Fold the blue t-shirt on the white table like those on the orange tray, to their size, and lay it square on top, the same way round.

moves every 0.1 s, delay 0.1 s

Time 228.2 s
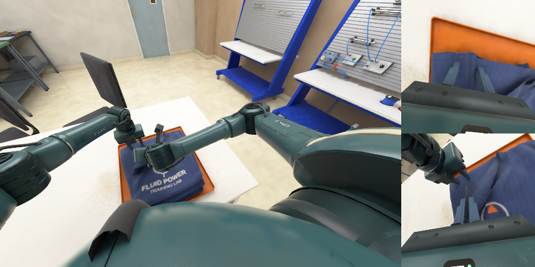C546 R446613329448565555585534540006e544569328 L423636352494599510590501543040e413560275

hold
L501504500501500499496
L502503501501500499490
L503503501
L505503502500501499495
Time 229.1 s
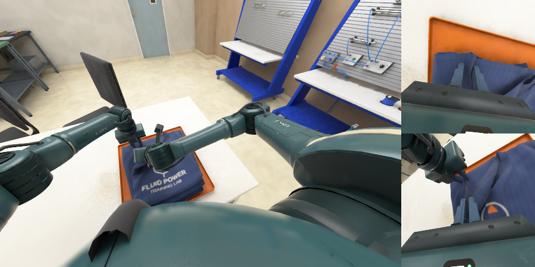C546 R446613329448565555585534540006e544569328 L424636352494599511590501543021e414560276

R500500500 L505503502
L505503501501500499494
L505503501
L505503502500500499496
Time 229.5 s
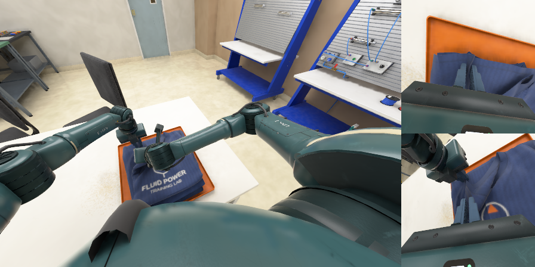C546 R446613329448565555585534540006e544569328 L425636353494599511590501543011e415560276

L506503502
L505503501
hold
hold
hold
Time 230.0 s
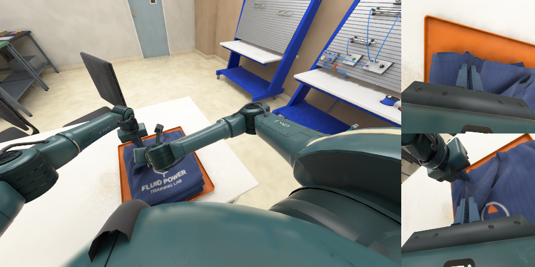C546 R446613329448565555585534540006e544569328 L426636354494599511590500543007e416560277

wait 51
L502501500
L502499500
L502496501
L502494501
L502494501
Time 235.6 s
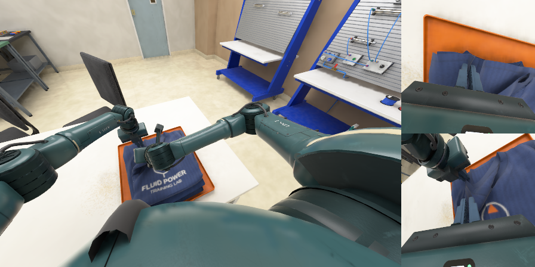C546 R447613329448565555585534540006e544569328 L427635353495599511590500543006e416560276

L501496500
L500498500
hold
hold
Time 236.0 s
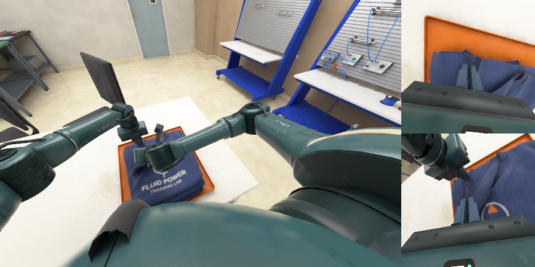C546 R446613329448565555585534540006e544569328 L427633354495599511590500543006e416559277

hold
L502499501
L503497502
L504496503
L505497503
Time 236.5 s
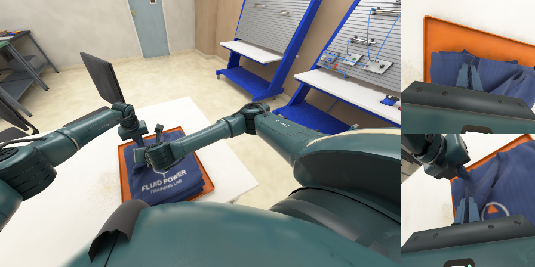C546 R446613329448565555585534540006e544569328 L428632354495599511590500543006e416559277

L506498503
L506500504
L506501504
L505502503
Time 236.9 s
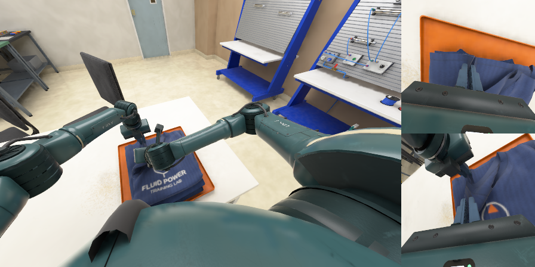C546 R447613329448565555585534540006e544569328 L430632356495599511590500543006e419558278

L504503502
L502503501
L502503501
L501503501
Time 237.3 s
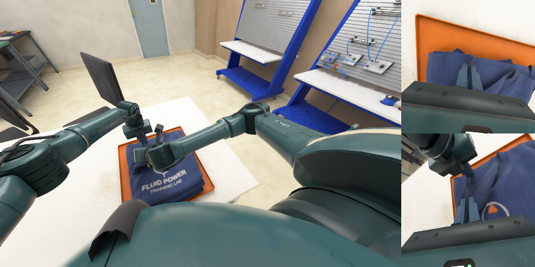C546 R446613329448565555585534540006e544569328 L432633356495599511590500543006e421559279

hold
hold
hold
L501501501500500500506
L503501501500500500514
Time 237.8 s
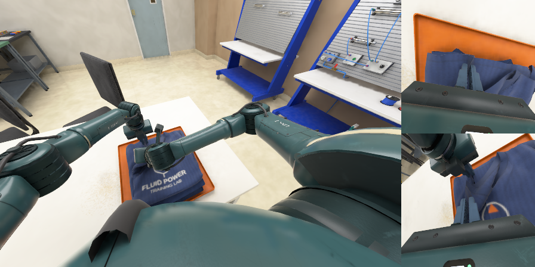C546 R446613329448565555585534540006e544569328 L432633357495599511590500543006e422559279

L504501502
L504501502500500500510
L504500502
L504499502500500500508
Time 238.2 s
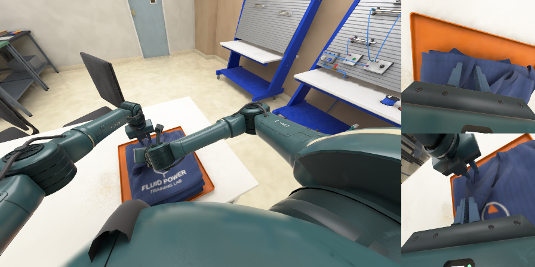C546 R446613329448565555585534540006e544569328 L434634357495599511590500543028e425560280

L503497502
L503496501
L503495501
L501495501
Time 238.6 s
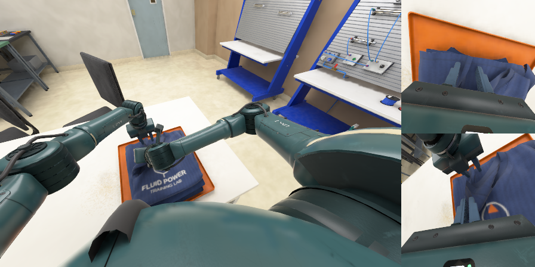C546 R446613329448565555585534540006e544569328 L435632358495599511590500543036e426559280

L500494500
L499493500500500500503
L499492500
L499491500
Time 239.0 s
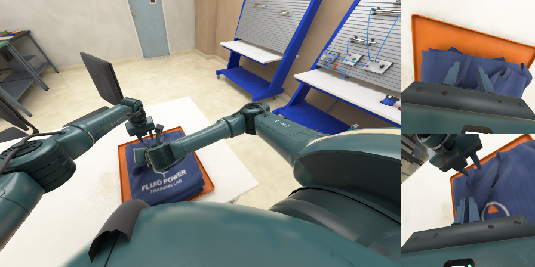C546 R447613329448565555585534540006e544569328 L435630358495599511590500543039e425558280

L499490501
L499489501
L497487499
L493486497
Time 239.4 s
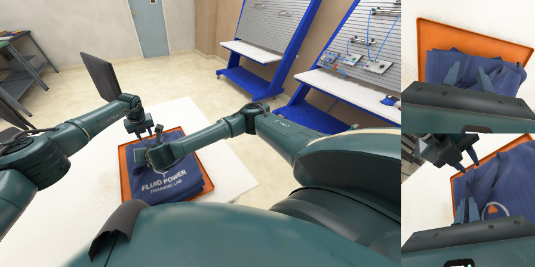C546 R446613329448565555585534540006e544569328 L435625358495599511590500543039e423556280

L489485496
L486486494
L481487492
L478489490
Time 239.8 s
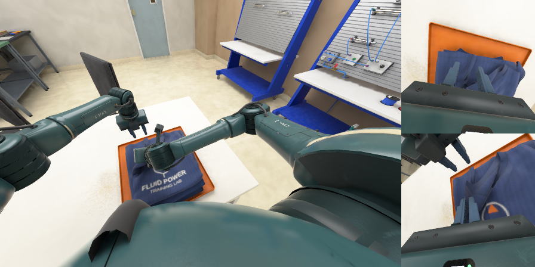C546 R446613329448565555585534540006e544569328 L429619356495599511590500543039e417552279

L473490486
L467491482
L463494480
L463497480
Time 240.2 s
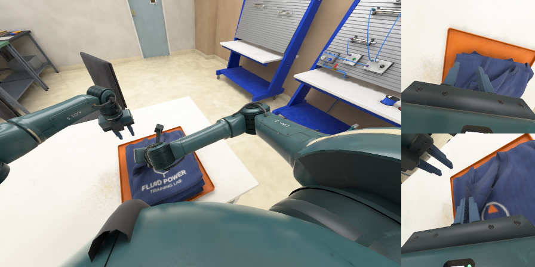C546 R447613329448565555585534540006e544569328 L417615350495599511590500543039e405550273

L465498480
L467499481
L469500482
L471501483
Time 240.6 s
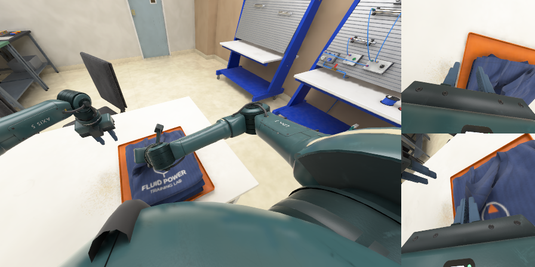C546 R446613329448565555585534540006e544569328 L402614342495599511590500543039e393549263

L473501484
L476500485
L480500487
L484500490
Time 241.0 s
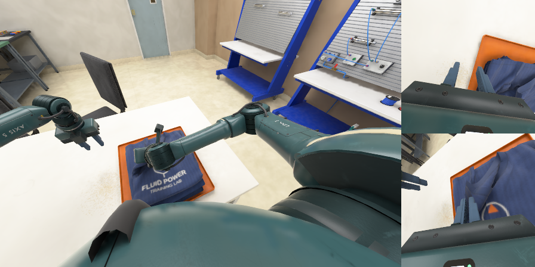C546 R447613329448565555585534540006e544569328 L391614335495599511590500543039e386549256

L491500495
hold
L500500500
hold
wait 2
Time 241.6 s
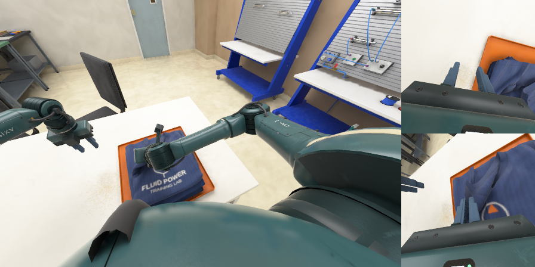C546 R447613329448565555585534540006e544569328 L387614333495599511590500543039e384548253

R497500502500500499500
R494500504
R491499506500500498500
R490499507500499498500
R488500508499499497500
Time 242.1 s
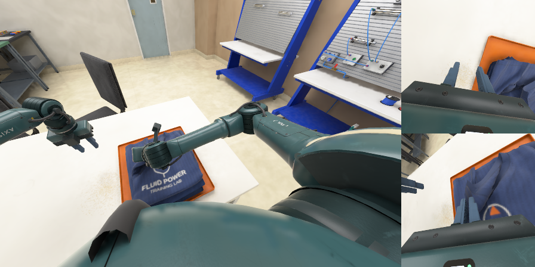C546 R444613331449566555586533540006e541569328 L387614333495599511590500543039e384548253

R487501508499499496500
R486500509500499496500
R486500509500499496500
R486501510499500495500
